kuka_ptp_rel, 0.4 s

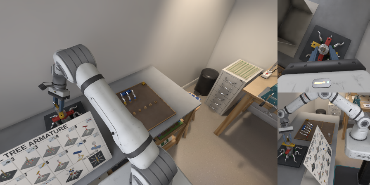R joints -11 50 77 31 67 56, 645 219 158, -25 44 -86, 88 48 -1, 34. Torso joints 529. Base. Camera -9 104 781, 57 -39 -72, -57 -82 0

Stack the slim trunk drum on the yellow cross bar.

PTP_REL {A1 0.03, A2 0.10, A3 -0.20, A4 0.25, A5 0.11, A6 -0.09}
GRIP(47.0)
